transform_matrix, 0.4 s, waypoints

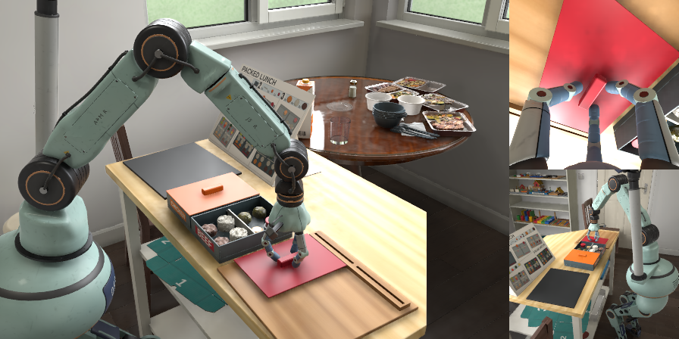R 465 -99 34, 1 0 -100, -32 95 0, 40, tips 0 -28 146, 24 14 146, -24 14 146. Base. Camera 196 -1033 752, 18 88 -45, 98 -20 0
matrix: -0.946 -0.325 0.008 0.465 -0.325 0.946 -0.002 -0.099 -0.007 -0.004 -1.000 0.034; gripper: 0.040; thumb: 0.000 -0.028 0.146; index: 0.024 0.014 0.146; middle: -0.024 0.014 0.146
base: 0.000 0.000 0.000

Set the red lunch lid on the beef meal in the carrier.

matrix: -0.946 -0.325 0.009 0.465 -0.325 0.946 -0.002 -0.100 -0.008 -0.005 -1.000 0.034; gripper: 0.025; thumb: 0.000 -0.017 0.147; index: 0.018 0.010 0.146; middle: -0.018 0.010 0.146
